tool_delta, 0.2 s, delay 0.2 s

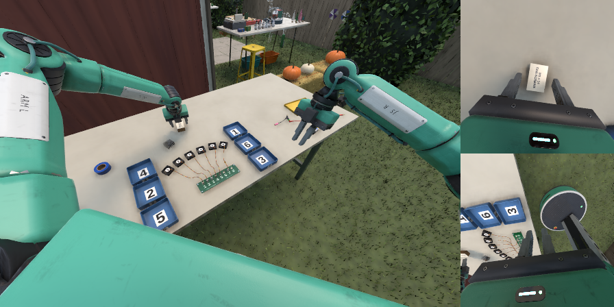R 237 368 382, -24 96 -17, 55 0 -83, 19. L -277 525 671, -13 92 36, 93 0 36, 64. Camera 566, 0 76 65, 100 0 0

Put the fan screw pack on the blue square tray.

R500500500 L499500518500500500500
